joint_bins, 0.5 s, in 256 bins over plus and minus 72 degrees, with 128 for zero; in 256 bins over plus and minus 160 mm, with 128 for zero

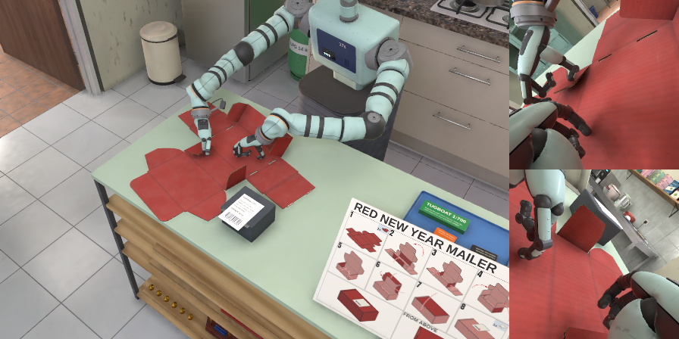R joints 89 20 -36 33 95 -65 -19, 745 -28 22, 9 13 -99, 59 79 16, 27, tips 13 12 90, 13 68 91, 5 37 62. L joints 81 43 -56 77 95 -67 16, 651 77 6, 0 0 -100, -65 76 0, 38, tips 13 -5 95, 13 -75 96, 5 -36 62. Torso joints 142. Base. Camera 1414 921 1102, -48 -51 -71, -73 68 1

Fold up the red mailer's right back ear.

132 141 124 142 138 116 141 89 128 128 128 128 128 128 128 128 128 128 128 128 129 128 128 128 117 128 128 128 128 128 129 128 128 128 127 128 128 128
